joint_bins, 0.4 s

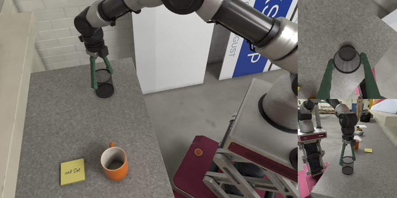R joints -14 59 -5 65 5 55 9, 691 131 863, 0 -1 -100, 0 -100 1, 87. Torso joints 202. Camera 193 591 1516, 33 -55 -77, -86 -52 0

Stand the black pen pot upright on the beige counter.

128 129 128 127 128 129 128 255 128
